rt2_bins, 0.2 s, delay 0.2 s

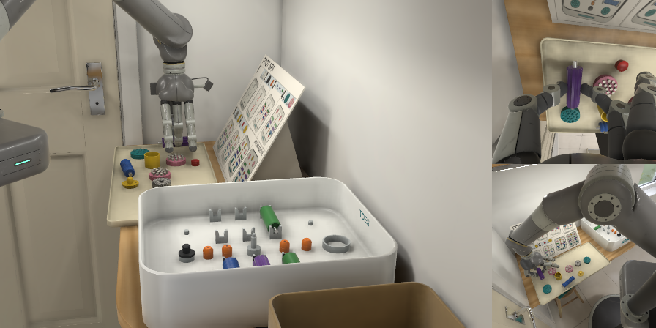R 66 635 53, 3 -2 -100, 73 -68 3, 21, tips 0 -23 175, 30 111 168, 0 21 177, -30 112 167. Base. Camera 1129 -534 539, -55 77 -34, 81 58 0

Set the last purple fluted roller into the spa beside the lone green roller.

0 162 101 137 126 125 156 245 128 128 128 128 128 128 128 128 128 128 124 130 128 128 128
